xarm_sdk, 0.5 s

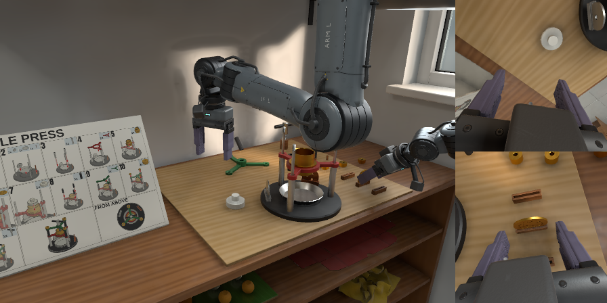R 207 -160 50, 70 0 -72, 0 -100 0, 70. L 351 311 178, 0 0 -100, -87 -50 0, 74. Base. Camera -401 715 505, 80 -48 -36, -51 -86 -1
right.set_servo_cartesian([207.0, -160.0, 50.2, 179.9, -44.3, 0.0])
right.set_gripper_position(634)
left.set_servo_cartesian([351.1, 311.1, 178.5, -180.0, -0.2, -60.1])
left.set_gripper_position(671)
base.move(0.0, 0.0, 0.0)

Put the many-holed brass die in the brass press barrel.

right.set_servo_cartesian([224.1, -161.0, 33.6, 179.8, -44.2, 0.0])
left.set_servo_cartesian([350.8, 310.9, 178.3, -180.0, -0.2, -60.1])
base.move(0.0, -0.1, 0.0)
